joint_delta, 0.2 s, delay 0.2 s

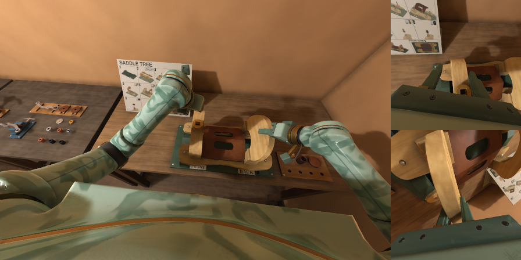R joints 2 48 -13 127 70 -78 67, 411 -243 196, 53 37 -77, 1 90 44, 20. L joints 36 11 -42 119 64 -132 -97, 461 57 268, 55 -15 -82, -27 -96 0, 62. Torso joints 488. Base. Camera 97 8 652, 54 6 -84, 11 -99 0

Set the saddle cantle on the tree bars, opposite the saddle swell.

R485498501516476490527480 L499499499503501496503500 B500500500
